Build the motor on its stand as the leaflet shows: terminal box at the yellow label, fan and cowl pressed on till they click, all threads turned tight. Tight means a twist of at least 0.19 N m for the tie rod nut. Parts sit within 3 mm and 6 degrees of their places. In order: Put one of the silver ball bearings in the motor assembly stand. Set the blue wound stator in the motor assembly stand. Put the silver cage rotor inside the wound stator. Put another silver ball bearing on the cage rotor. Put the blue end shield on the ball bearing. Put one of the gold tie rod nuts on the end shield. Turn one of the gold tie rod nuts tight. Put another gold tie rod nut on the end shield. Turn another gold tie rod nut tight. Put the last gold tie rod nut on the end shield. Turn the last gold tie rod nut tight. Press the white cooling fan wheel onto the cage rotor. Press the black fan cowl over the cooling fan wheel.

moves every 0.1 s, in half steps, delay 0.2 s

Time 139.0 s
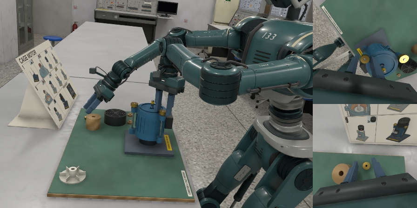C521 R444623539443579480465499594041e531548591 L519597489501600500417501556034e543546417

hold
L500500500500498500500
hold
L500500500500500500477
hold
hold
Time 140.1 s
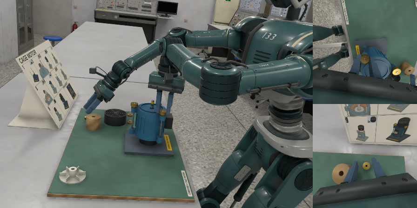C521 R444623539443579480465499594041e531548591 L519597489501600500405501530023e543546417

L500500500500604500500
L502500500500610500500
L502500500500612500500
L502500500500612500500
L502500500500612500500
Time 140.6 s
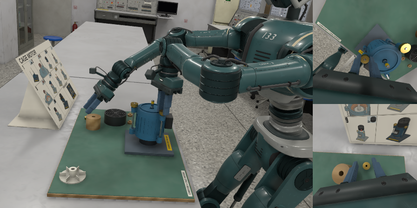C521 R444623539443579480465499594041e531548591 L519597489501600500454501589023e543545417

L502500500500612500500
L502500500500612500500
L502500500500612500500
L502500500500612500500
L500500500500612500500
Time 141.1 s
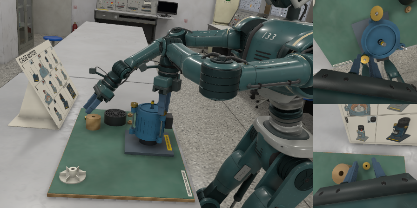C521 R444623539443579480465499594041e530548591 L519597489501600499554500584023e543543417

L500500500500612500500
L500500500500610500500
L500500500500612500500
L500500500500612500500
L500500500500610500500
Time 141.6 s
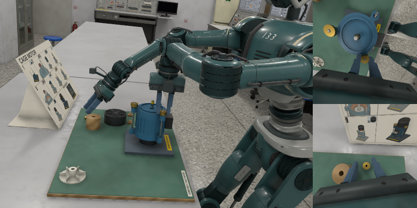C521 R444623539443579480465499594041e531548591 L519597489501600499600499496023e543542417

L500500500500612500500
L500500500500612500500
L500500500500612500500
L500500500500612500500
L500500500500612500500
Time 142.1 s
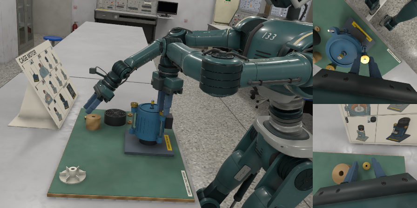C521 R444623539443579480465499594041e530548591 L519597489501600499547499412023e542541417

L500500500500612500500
L502500500500600500500
L502500500500582500500
L500500500500558500500
L500500502500538500500
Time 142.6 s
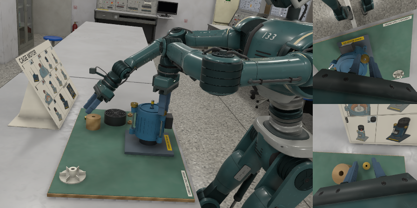C521 R444623539443579480465499594041e531548591 L519597489501600500451500413024e543541417

L500500502500520500500
L500500500500510500500
L500500500500506500500
hold
hold
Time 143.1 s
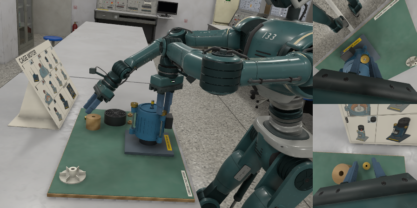C521 R444623539443579480465499594041e530548591 L519597489501600500427500432024e542540417

L500500500500500500516
hold
hold
hold
hold
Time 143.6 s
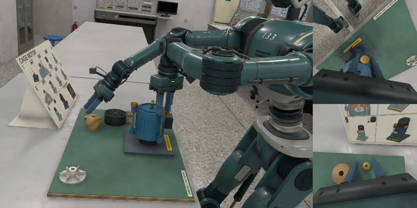C521 R444623539443579480465499594041e531548591 L519597489501600500426500433039e542540417

hold
L500500500500500500471
hold
hold
hold
hold
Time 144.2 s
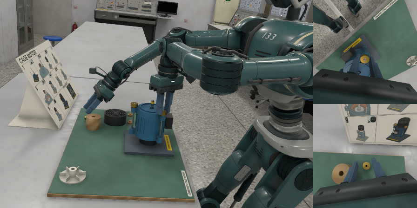C521 R444623539443579480465499594041e531548591 L519597489501600500426500433025e542540417

hold
L500500500500504500500
L500500500500510500500
L500500500500516500500
L500500500500520500500
L500500500500518500500
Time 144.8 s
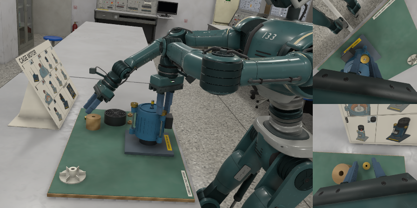C521 R444623539443579480465499594041e530548591 L519597489501600500422500437024e542540417

L500500500500516500500
L500500500500514500500
L500500500500510500500
L500500500500506500500
hold
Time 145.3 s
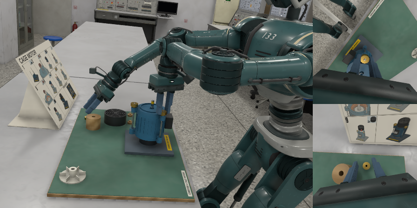C521 R444623539443579480465499594041e531548591 L519597489501600500415500448023e542540417

hold
L500500500500502500517
hold
hold
hold
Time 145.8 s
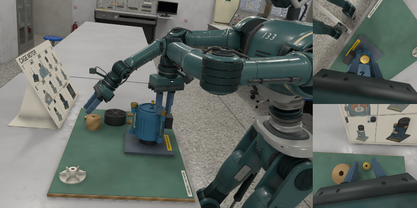C521 R444623539443579480465499594041e531548591 L519597489501600500414501450032e542540417

hold
hold
R500496498500486502506 L500478500
R500494498498470502500 L498456498500496500500
R500492500498462504500 L489454491498490498500
R500494500495456506500 L479464484496482498500
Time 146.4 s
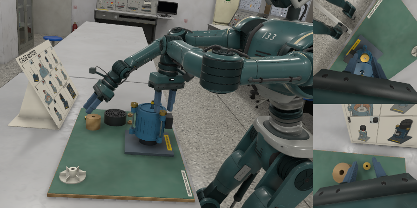C521 R444622539444579475458499591046e531548592 L519594489501600500414501450040e542539417

R500496498495452506500 L474470478494474497500
R502500498497454506500e514552499 L465482469493448493500
R504504496495456506500 L457494460491422487500
R504508496496466504500 L454504458489410485500
R502508496498476504500 L457510462491408483500
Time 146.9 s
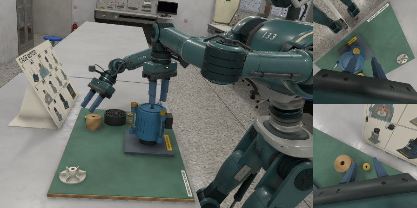C521 R444621538457576451425501567047e534556595 L512586483506600496435501424040e542534417

L459514464496408482500e500504504
L459518466498408482500
L457520468502408482500
L457522470503408484500
L455522470507406485500
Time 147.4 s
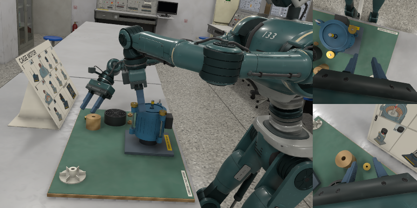C521 R445623537463573443416501555047e534561591 L500589473525597504516500401040e542535418

L452522472511408485500
R500500500500498500500 L450522471513408489500
L448524471515408491500
L446526471517408493500
L444526471518406496500
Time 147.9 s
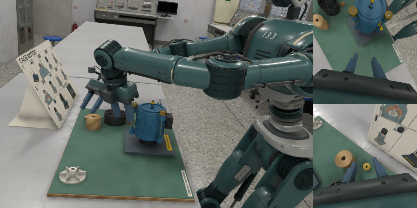C521 R445623538463573443416500554047e534561591 L487595465521591535586500449040e544542414

R500500500 L443526469518406500500
L441528464518408504500
L441530463517408508500e536514453
L443532463517408510500
L447532461513414511500
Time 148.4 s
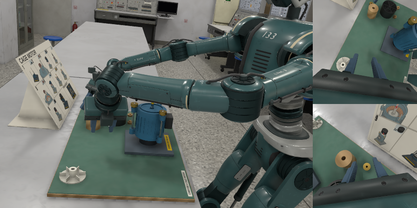C521 R445623537464573443416501554047e534561591 L472603456482584552594500534040e552549403

L451534461511422513500
L453540464509434513500
L457552466507448511500
L468552475503466506500
L483544486500484504500
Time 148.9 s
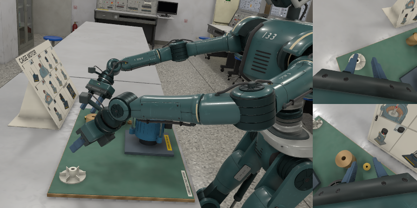C521 R445622537464574443416501554047e534562591 L458613445442575532548500588040e557551397

L492526495
L498512498498498500500
hold
L500498502500500500500
hold
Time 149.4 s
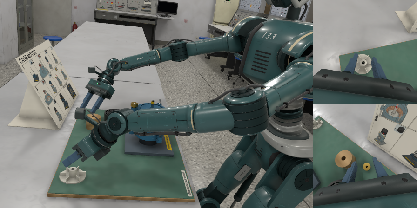C521 R445623537464574443416501554047e534561591 L455621442437573524537501593040e555555401

L500500500
R500510500
R500530500
R500540500
R502536500
R500522502
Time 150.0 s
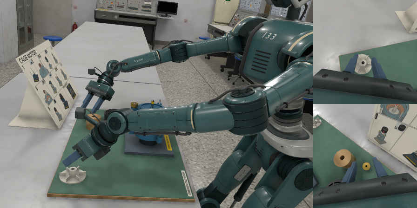C521 R445627537464574443416501554047e534564589 L455621442437573525537501593040e555555401

hold
R500502500
hold
hold
R500500500500502500464
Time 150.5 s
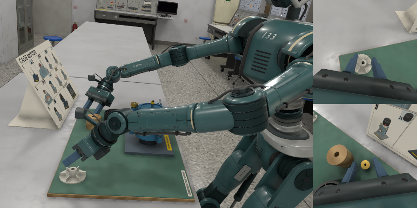C521 R445631537464573443416501554047e534566587 L455621442437573525537501593040e555555401

hold
hold
hold
hold
hold
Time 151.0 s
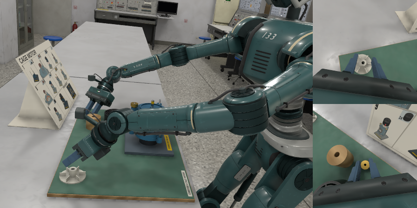C521 R445631537463573443416501555024e534566587 L455621442437573525537501593040e555555401

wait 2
R500478500
R504454498500498500500
R521430492
R542422484500496500500
R560422479500490500500
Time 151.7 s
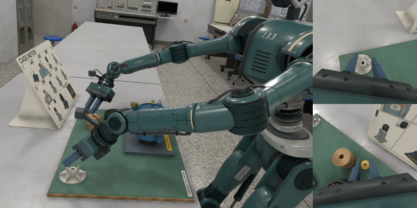C521 R447622537463574443416500554023e535561594 L455621442437573525537501593040e555555401

R573430474500486500500
R579438469500486498500
R583442467498486498500
R587446468498486498500
R589450468500484500500e523466534
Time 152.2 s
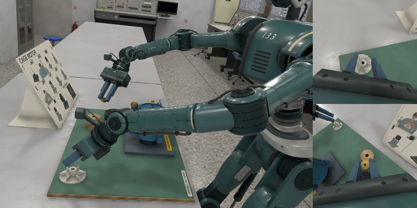C521 R464605531468574441412499547023e540551607 L455621442437573525537501593040e555555401

R589454466500484500500
R592454464500484498500
R593458466500484498500
R591460466500484500500
R594468464500484500500
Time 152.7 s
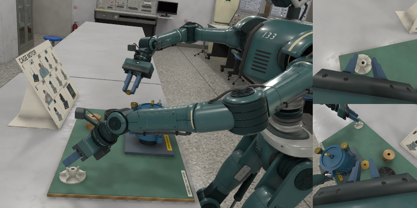C521 R490591522477574437406499533023e547543618 L455621442437573525537501593040e555555401

R594474464500486500500
R581490469498490498500
R564508476498492498500e504498504
R539522486
R517522493
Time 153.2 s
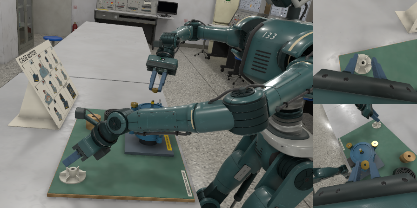C521 R511586515483574435403499524023e550541620 L455621442437573525537501593040e555555401

R506514499
hold
R500500500
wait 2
R500506500
R500510500502500500500
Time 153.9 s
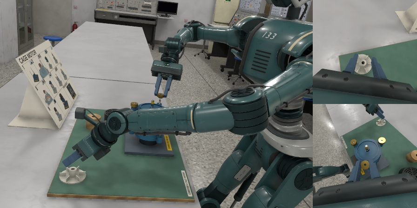C521 R515590514484574435403499523023e550542620 L455621442437573525537501593040e555555401

R498508500
R498506500
R500506500
R500506500
R500504500
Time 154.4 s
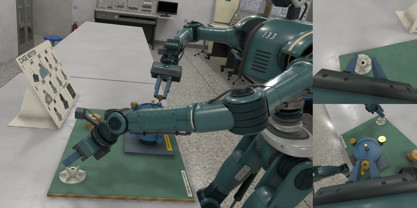C521 R515592514484575435403499522023e550542620 L455621442437573525537501593040e555555401

hold
hold
R500506500
R500512500
R500512500
R500508500
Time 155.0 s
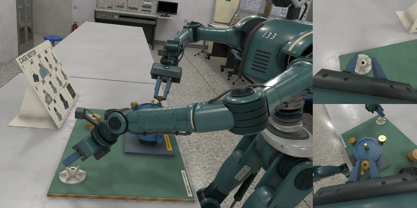C521 R515593514484575435403499523023e550543620 L455621442437573525537501593040e555555401

hold
R500502500
hold
hold
R500502500500500500513
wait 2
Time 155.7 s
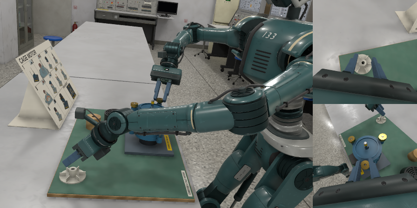C521 R515594514484574435403499523023e550544620 L455621442437573525537501593040e555555401

hold
hold
hold
R500500500504484500500
R502502500512466499500
R502502502522442500500
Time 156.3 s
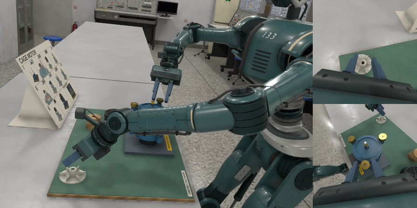C521 R515595514485575435402499521036e550544620 L455621442437573525537501593040e555555401

R504500502528420501500
R506498503532408505500
R506500503531404511500
R502500504528404519500e449476423
R499502506526404522500
